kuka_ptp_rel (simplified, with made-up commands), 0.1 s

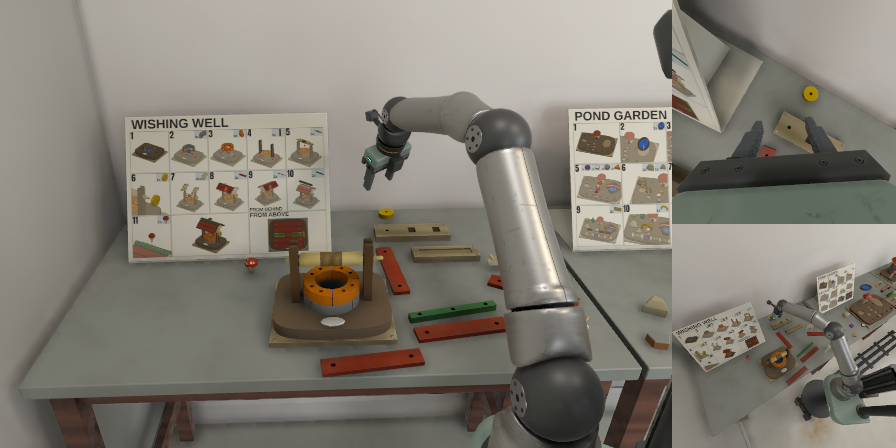R joints 58 42 15 64 -11 47 -16, 529 -553 1066, 33 -32 -89, -47 -87 14, 60. Torso joints 518. Camera 71 585 1611, 40 -78 -48, -89 -45 -1

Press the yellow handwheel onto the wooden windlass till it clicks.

PTP_REL {A1 0.12, A2 2.88, A3 -0.68, A4 -2.37, A5 0.65, A6 -1.98, A7 1.53}
